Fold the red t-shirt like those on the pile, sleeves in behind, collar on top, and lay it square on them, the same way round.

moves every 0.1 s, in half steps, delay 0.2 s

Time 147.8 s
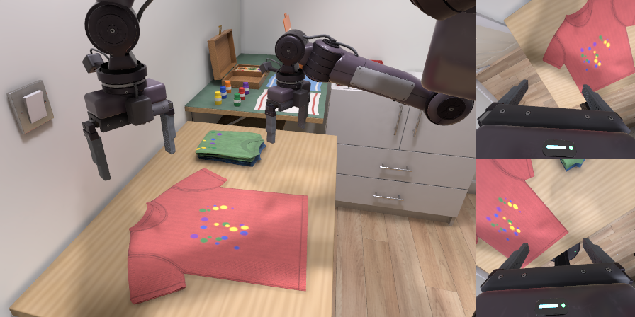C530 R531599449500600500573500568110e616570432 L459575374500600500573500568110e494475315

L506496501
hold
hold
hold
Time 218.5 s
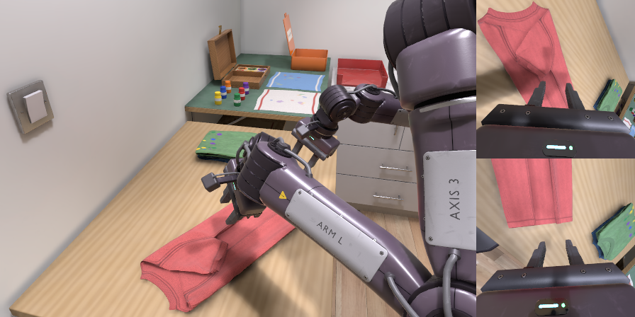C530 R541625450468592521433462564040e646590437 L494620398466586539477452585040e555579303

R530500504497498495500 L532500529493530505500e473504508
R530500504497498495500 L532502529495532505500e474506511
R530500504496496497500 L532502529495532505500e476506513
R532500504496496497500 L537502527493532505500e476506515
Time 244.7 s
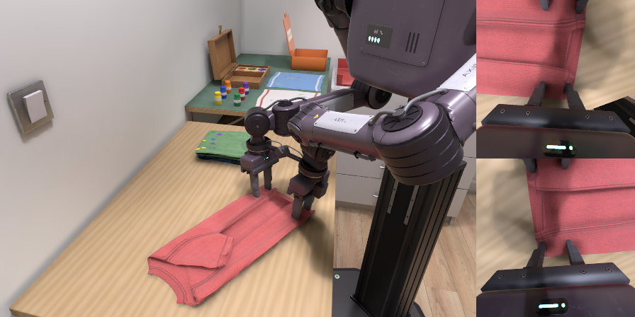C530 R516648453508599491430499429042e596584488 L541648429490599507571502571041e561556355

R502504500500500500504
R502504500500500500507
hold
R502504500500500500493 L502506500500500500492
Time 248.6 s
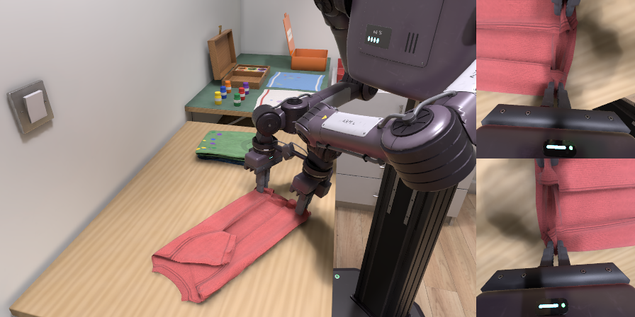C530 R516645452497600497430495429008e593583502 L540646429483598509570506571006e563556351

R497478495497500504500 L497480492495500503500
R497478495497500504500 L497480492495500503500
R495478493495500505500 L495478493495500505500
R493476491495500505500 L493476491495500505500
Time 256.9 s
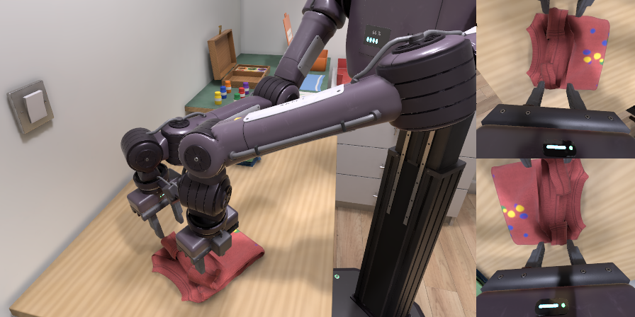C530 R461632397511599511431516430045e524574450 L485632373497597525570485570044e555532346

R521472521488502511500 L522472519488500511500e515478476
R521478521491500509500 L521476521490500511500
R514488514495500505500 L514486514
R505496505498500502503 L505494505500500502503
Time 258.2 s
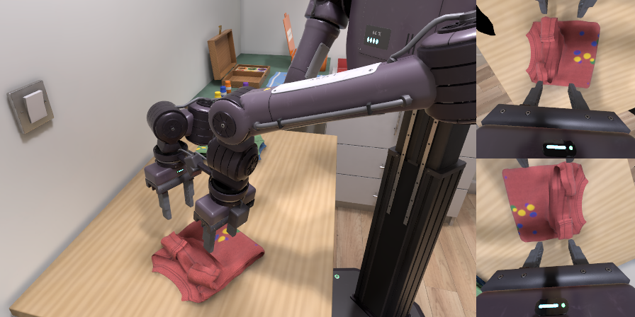C530 R466623402500600500430500429051e533583460 L490623378486598514570500571051e561525337

R502498500 L500500502
L498500502
hold
hold
R502498500
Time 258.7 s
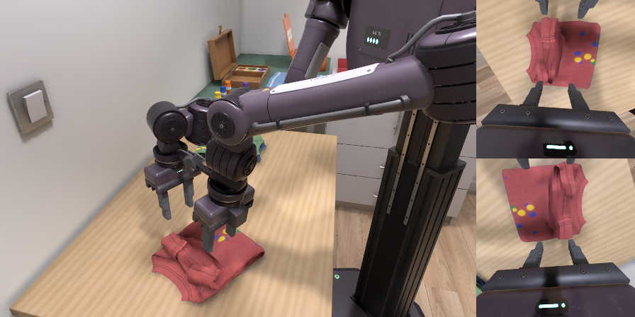C530 R466623402500600500430500429051e533583460 L489623378486598514570500571051e560525337

R504500501500500500492 L504500501500500500491
R509508505 L507508509498500500500
R515520510498500502481 L510518517496500501481
R518526513497500504500 L511524522494500501500
R518528515497500504489 L511528520494500501486
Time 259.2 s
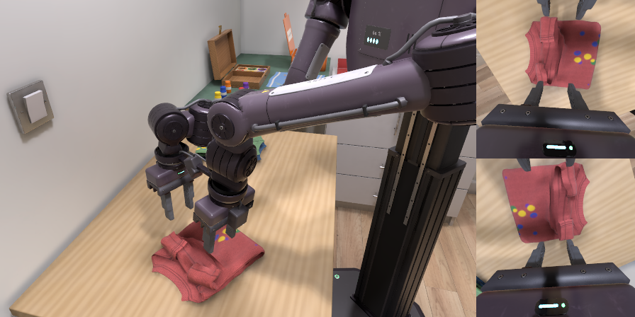C530 R467625402500600500430500429037e534584461 L490625379486598513570501571041e560526338

R516532512495500503500 L511532520494500501500
R515534510495500503497 L510534516494500501497
R513534508 L509532511496500501500
R509532507500500502497 L509532507498500502497
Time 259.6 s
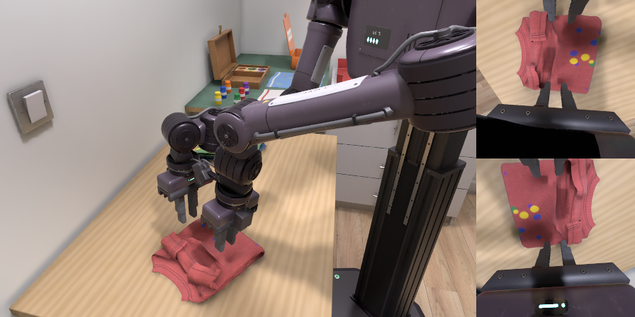C530 R470632405497600497430496429017e539587464 L492632383485599508570505571017e558530341

R507532507500500502500 L507530505
R505528505498500502500 L505530505
R504524503 L504526503498500502500
R504520503 L506520501e497508510
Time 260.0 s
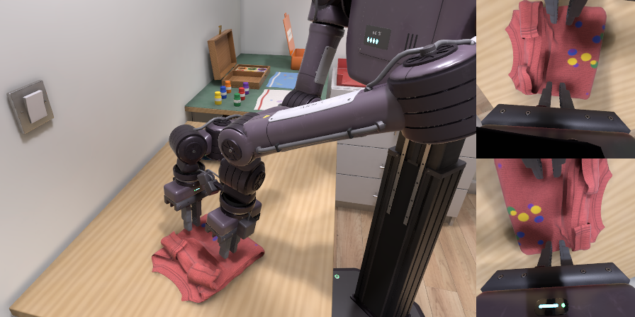C530 R471639406496600496430494429014e543588466 L493639385485599507570506571014e558534343

R504510503 L504510501e497504508
R502502500500500502497 L502502500500500500497e497502506
Le497500504
hold
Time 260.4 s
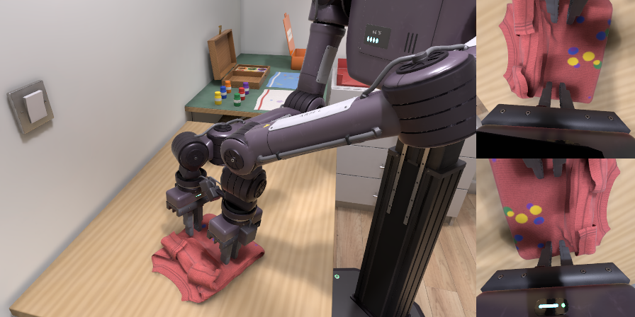C530 R472643407496600495430494429014e545588466 L494643385484599506570507571014e558536345

L502496500
hold
hold
hold
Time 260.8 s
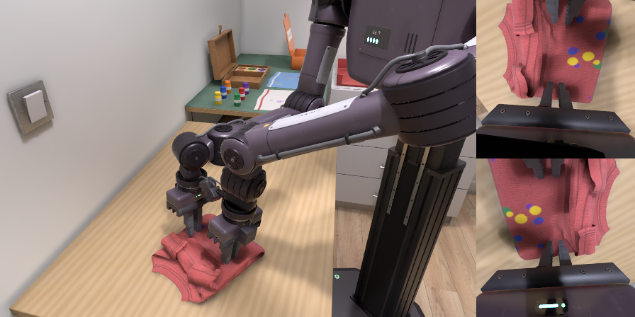C530 R472643406495600495430493429011e545589466 L494643385484599506570507571011e557536345

R502500502 L502500500
R502502502 L502502500
R502502500 L502502500
R502502500 L502502500
R502502500 L502502502
R502502500 L502502502
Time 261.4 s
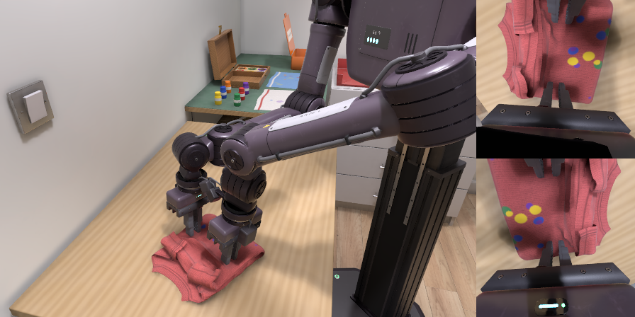C530 R472644407495600495430493429011e545589466 L494643385484599506570507571011e557536345

R502502500
R502502500
L502500500
L500502500
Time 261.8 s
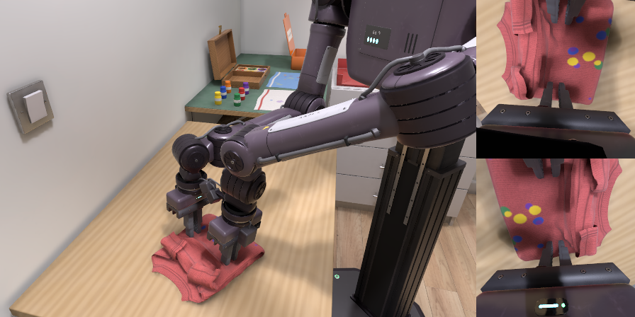C530 R472644407495600495430493429011e545589465 L494644385484599506570507571011e557537345

R502500500
L502502500
R502500500
R502500500 L502502500
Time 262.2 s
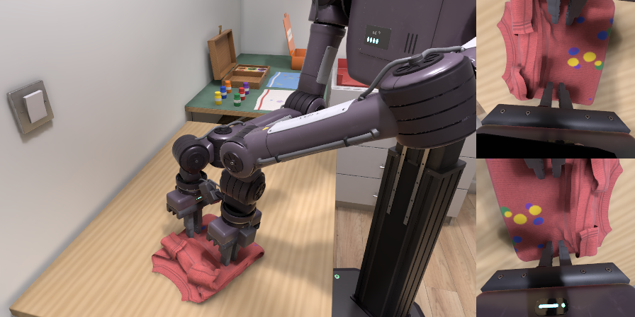C530 R472645406495600495430493429011e545589465 L493645385484599506570507571011e557537345

R502500500 L502504502
R502502500 L502504502
L502502500
hold
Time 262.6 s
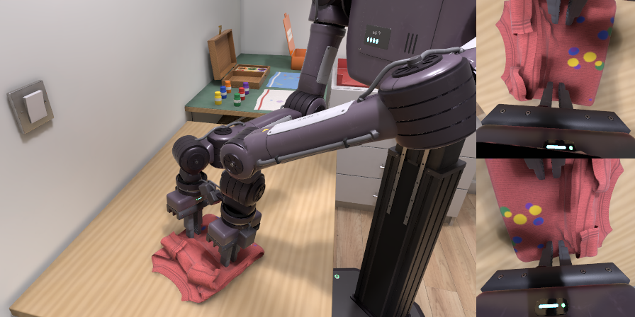C530 R472645406495600495430493429011e545589465 L493645385484599506570507571011e557537346

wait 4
R502500500 L502500500
L502502500
R502500500
R502500500 L502502500
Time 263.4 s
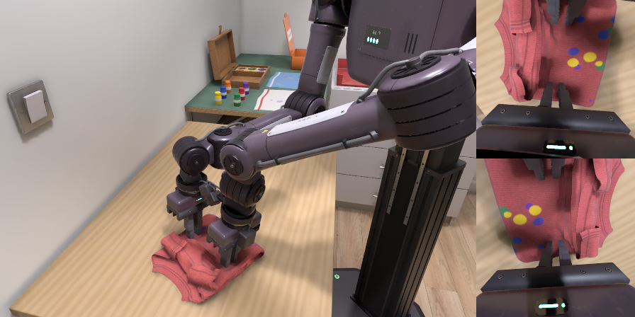C530 R472646406495600495430493429011e545589465 L493646385484599506570507571011e557538346

hold
R502500500
R502502500 L500500500
L500502500
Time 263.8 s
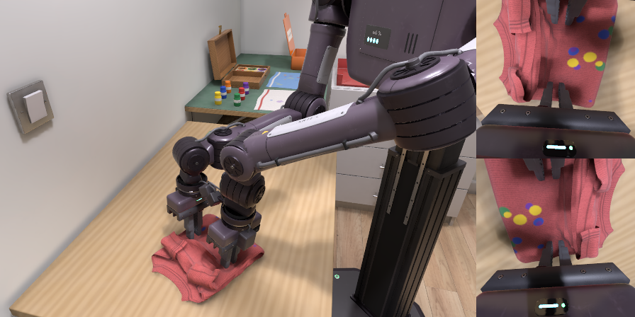C530 R472646406495600495430493429011e545589465 L493646385484599506570507571011e557538346

hold
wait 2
R502502500
hold
hold
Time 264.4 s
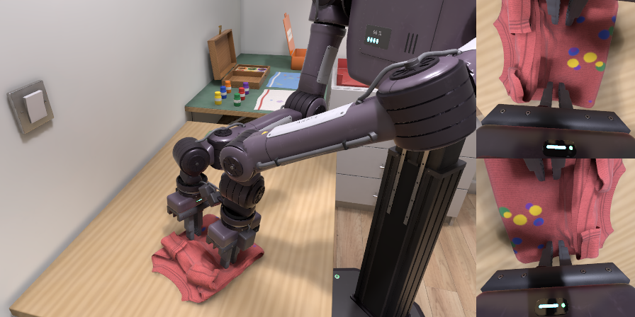C530 R472646406495600495430493429011e545589465 L493647385484599506570507571011e557538347

hold
R498500498500500500510 L498500498500500500510
R495498495500500500519 L497500495500500500519
R493498493 L495500493
R495500493500500500528 L493500491500500502528
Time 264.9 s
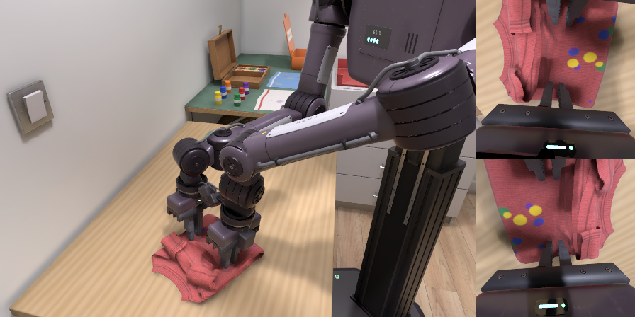C530 R472646406495600495430493429011e545588465 L493647385484599506570507571011e557538347

R495500493 L495500493
R495498495500500500515 L497500494500500500510
R495498495 L495500493
R495500493500500500509 L497500495500500500510
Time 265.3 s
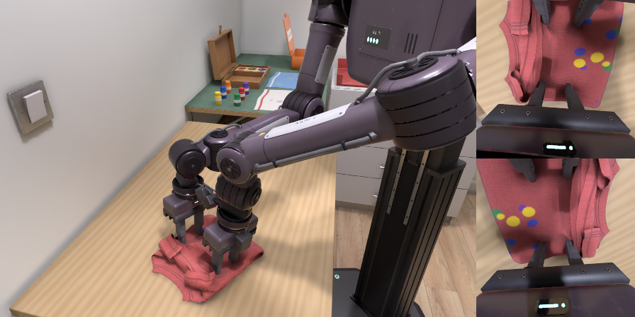C530 R470646405495600495430493429039e543588463 L491647383484598506570507571039e557538347

R495498493 L495500493
R495498493500500500509 L495500493500500500509
R493498493 L495500493
R495500495500500502509 L495500493500500500509
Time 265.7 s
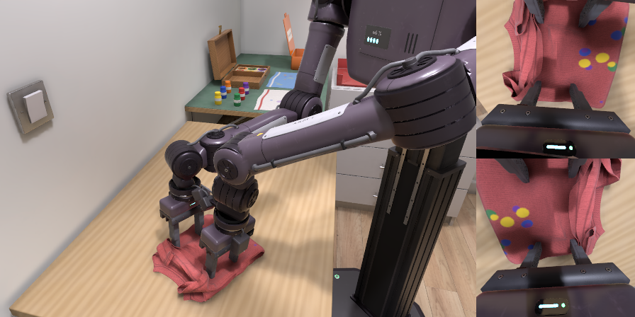C530 R468646403496600495430494429057e542587462 L490646382484599506570507571057e556538347

R495498493 L495500493
R495498493500500500509 L497500495500502502509
R495498493 L495500493
R495500493500500500509 L495500491498500500509
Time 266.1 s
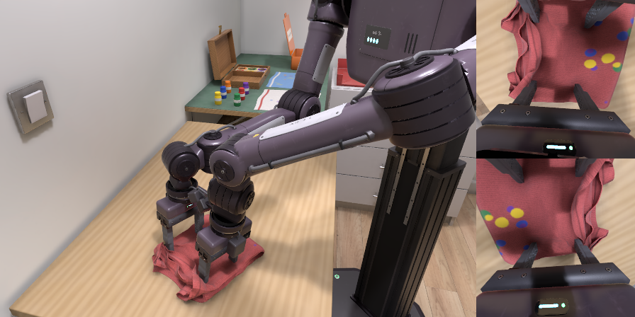C530 R467646401495600496430493429075e540586460 L488646380484599506570506571075e556538348

R493498493 L493500491
R495498495498500500509 L495500493500500500509
R495498493 L495500493
R497500494 L497500494
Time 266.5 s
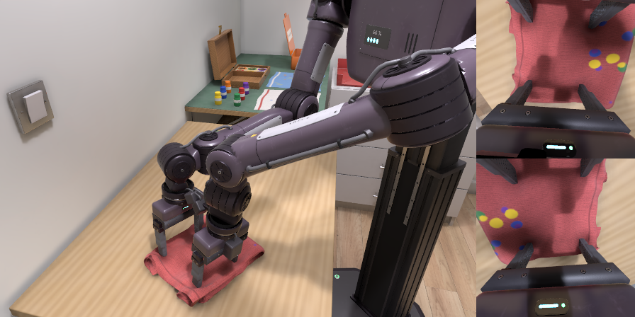C530 R465646400496600496430494429093e538585458 L486646379484599506570507571093e556538349

hold
R500498500
R500498500 L500500500
hold
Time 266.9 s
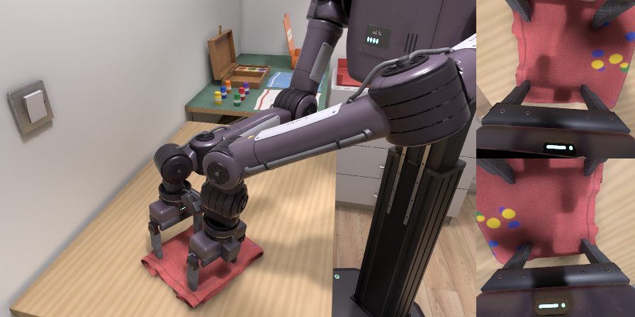C530 R464646399496600495430494429102e537584457 L485646378485599507570506571102e555538349

hold
hold
R502492500 L502492500498500502497
R502484500500502502497 L502484498498500502496
R502478502500502502496 L502478498500500502509
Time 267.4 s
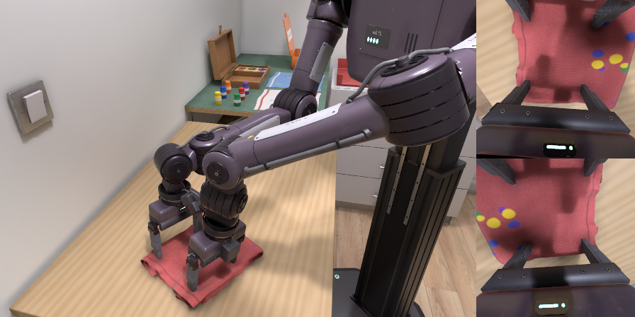C530 R464646398496600495430494429102e537584457 L485646377485599506570506571102e555538349

R502474502 L504474501500500502507
R504472501 L504470499
R504470503502500500493 L506468501500500500495
R507466507 L511464506502500498500
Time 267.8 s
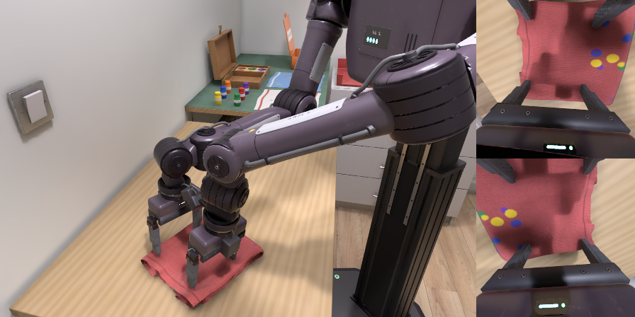C530 R464642399495600495429493430100e537584458 L485642377483598506570508571098e556536347

R513462512502500498493 L514462512503500496485e501476492
R520464519503500496500 L518464517503500496500e497476495
R521466521503500496494 L521466521503500496479
R521470521503500496500 L523470521
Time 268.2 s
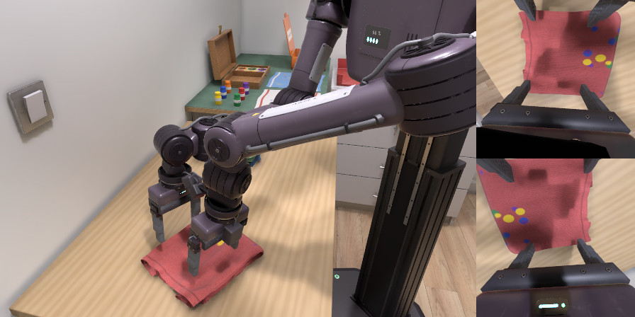C530 R465634400495600496429494430086e537585460 L487634378484599507570506571101e557531344

R521474521503500496494 L521474521502500498494
R523480521 L521480521505500497500
R521482521502500498496 L521482521505502497496
R521486521504500499500 L522486519
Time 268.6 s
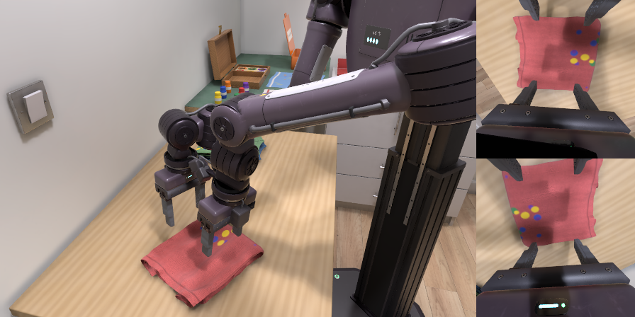C530 R469628404498600498429497430074e538587464 L491628383486599508570504571074e558528341

R518490517502500498500 L520488517
R513494510
L504498503
L502500500
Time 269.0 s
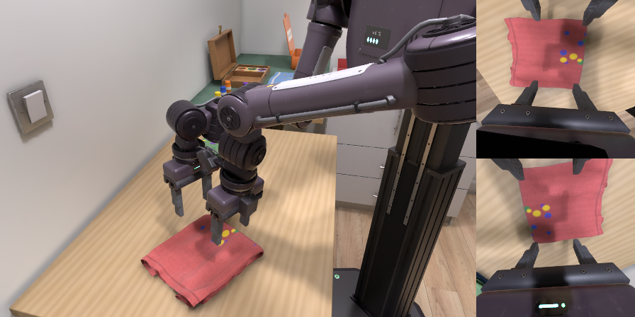C530 R474625408499600500429499430070e540588468 L495625387488599510571501571070e559527339

hold
R502498500500500500496 L504500503500500500495
R509504507 L511504508
R516508514500500502490 L518508515500498500489
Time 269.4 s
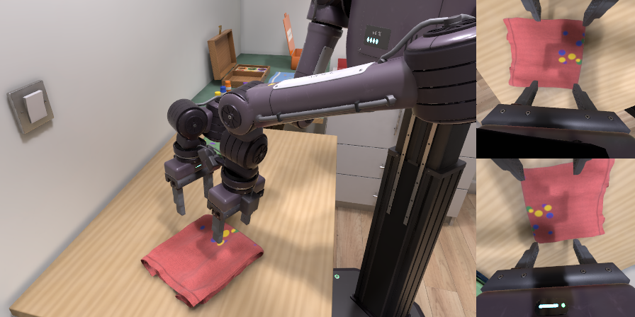C530 R474625409499600500429499430070e541588468 L496625387488599510571501571070e559527339

R522512519 L522512517498498502500
R524516519498498502489 L524514519498500502493
R522518519495498503500 L524518517498500502500
R520518517497500504495 L522518517498500502495
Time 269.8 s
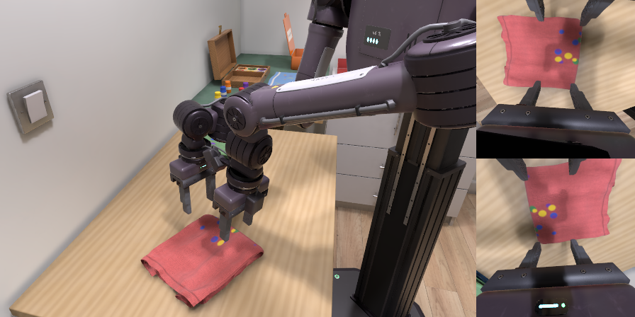C530 R477627411499600500429499429060e544589471 L499627390487599510570502571059e559528339

R518518517498500502500 L520518515498500502500
R516520514498500502496 L518520515497500504496
R516522512498500502500 L516522514
R514522514498500502497 L514522514498500502497
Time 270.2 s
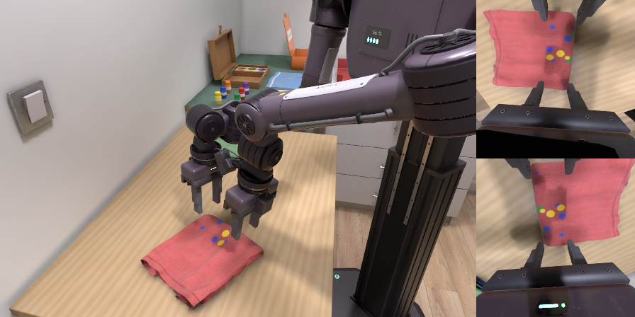C530 R481631415497600497430496429047e550591475 L503631393486599508570504571047e559531340

R513522512497500504500 L513522512498500502500e494508511
R511522510 L509522507497500504500
R507522505498500502500 L505522505
R504524501 L504522503
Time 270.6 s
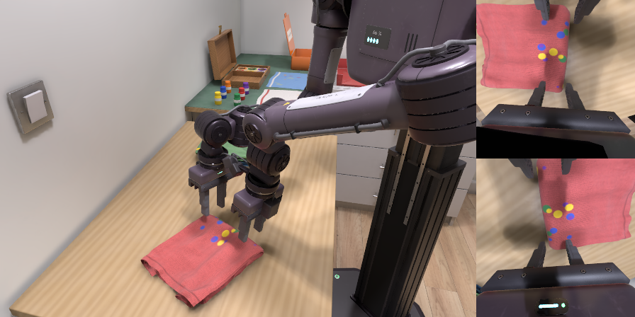C530 R484636418495600495430493429040e555592478 L506636396485599506570507571040e559534341

R502522500 L502522500
R502520500 L502522498
R502518500 L502518500
R502518500 L504516501
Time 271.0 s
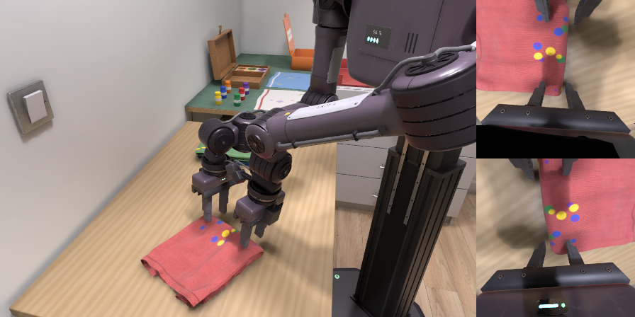C530 R484641419494600494430492429040e558592478 L506641397483598505570508571040e559536343

R502516500 L504516501
R502512500 L502514500
R502506500
hold
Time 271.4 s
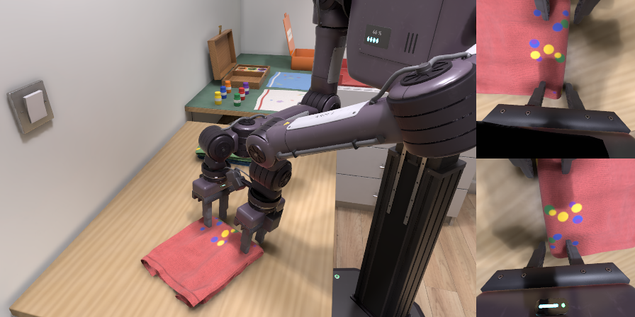C530 R484646418494600494430492429040e559592478 L507646397483598505570508571040e559539344

hold
R502500500497500504500 L502500500495500503500
R502502500493500509500 L502502500493500507500
R504502503491500509500 L502502502491500509500
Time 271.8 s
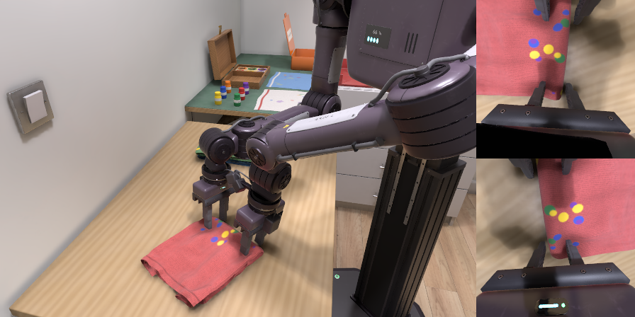C530 R484647418494600494430492429040e559592478 L507647397483598505570508571040e559540344

R504500503493500507500 L502502500491500509500
R502498500495500505500
R502500500
hold
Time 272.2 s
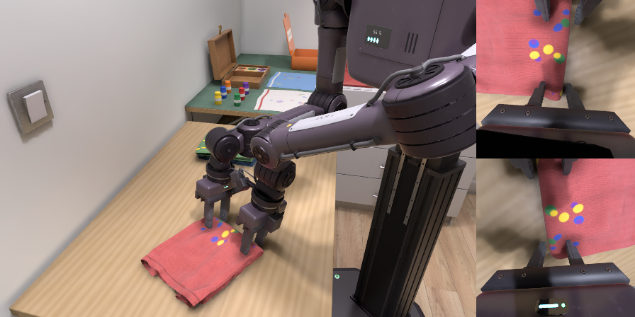C530 R484647419488599489431484430040e564592479 L507647397478597499569517570040e559540345

R502500500500500500492 L502498500500500500492
hold
hold
R502498500
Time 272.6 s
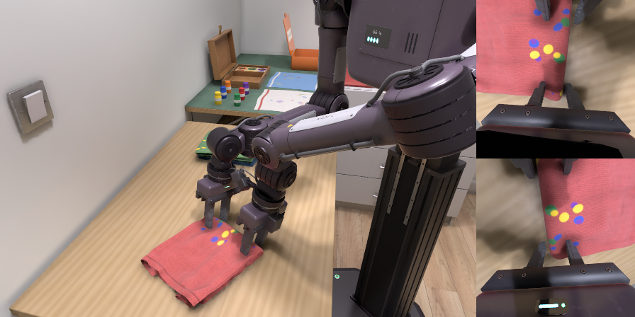C530 R484647419488598488431483430040e564592479 L506647397477597499569517570040e558540345

hold
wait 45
R502500500500500500492 L502500500500500502492
hold
R502498500
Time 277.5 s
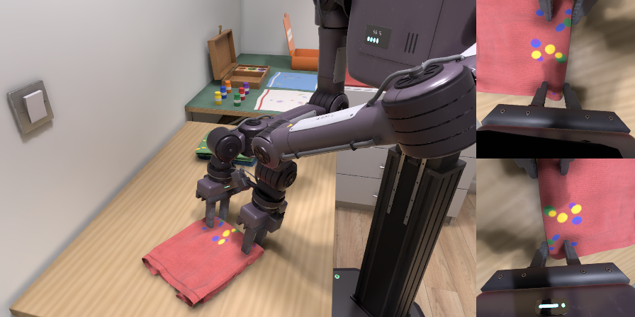C530 R484647419488598488431482430033e564592479 L506647397477597499569517570032e558540345

hold
hold
hold
R502500500500500500493 L502498500500500500493
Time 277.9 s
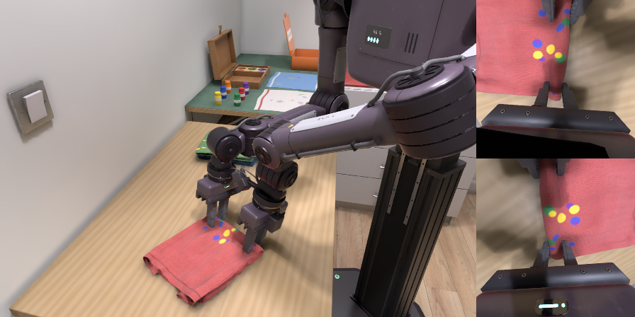C530 R485647419488598488431482430025e564592479 L507647397476597499569518570024e559540345

hold
hold
hold
R502500500500500500491 L502500500500500500491
R502500500500500500491 L502500500500500500491
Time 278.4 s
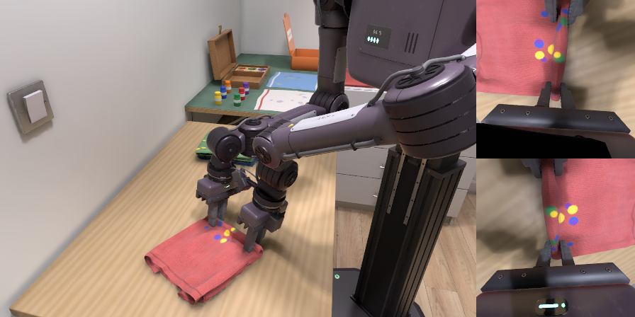C530 R485647419488598488431483430018e564592479 L507647397476597499569518570018e559540345

R500500502500500500495 L502500500500500500495
R500500502500500500495 L502502500500500500495
R502500500500500500495 L502502500500500498495
hold
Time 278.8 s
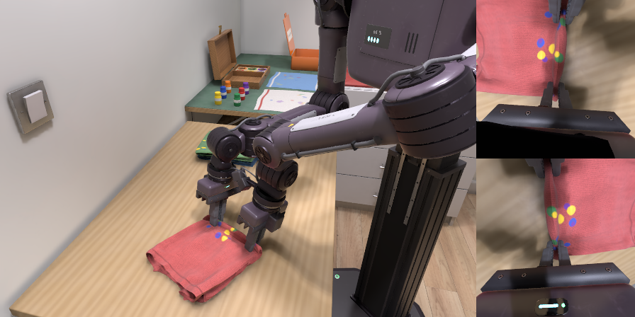C530 R485647419488598488431483430010e565592479 L507647397476597499569518570010e559540345

hold
hold
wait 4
R500494500e497496494 L502496500e498492502
R500482500e497484494 L502484500e498480502
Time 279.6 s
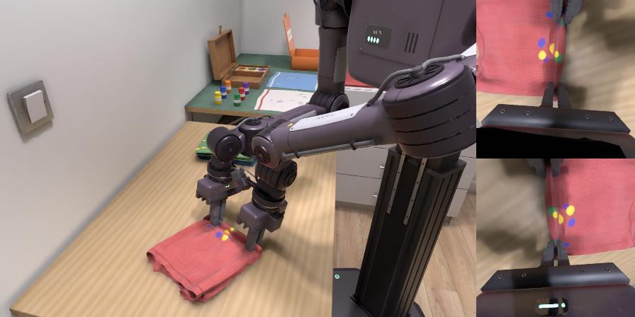C530 R485647419488598488431483430007e565592479 L506647397477597499569517570008e558540345

R502466500e496468497 L502468500e498466502
R502452500e494460499 L502454500e500456500
R502448500e494458499 L502448500e500456498
R502452500e494460497 L502452500e500458498
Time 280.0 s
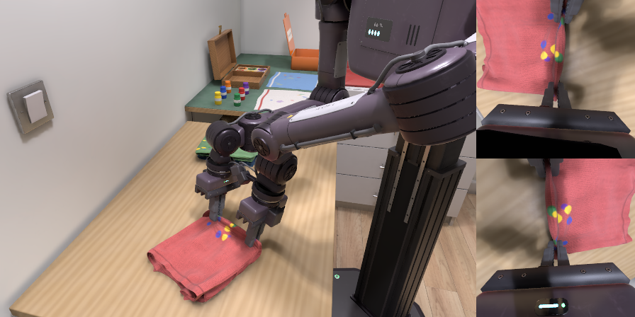C530 R484642419488599488431483430006e565589479 L506642397477597499569517570007e558536345

R502460500e495460495 L502460500e500460500
R502466500e497460494 L502466500e500462502
R502474500e499462494 L502474500e499468504
Re497480494
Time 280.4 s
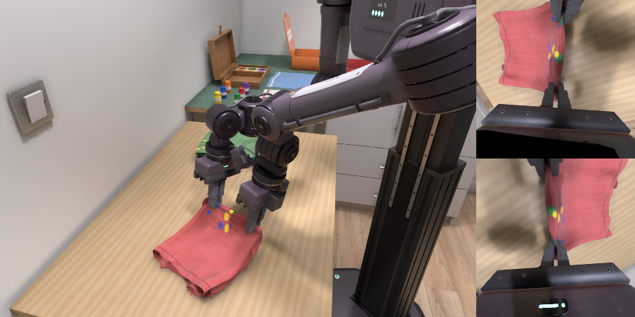C530 R484632419488598488431483430006e564579479 L506632397477597499569517570007e558526345

hold
hold
hold
hold
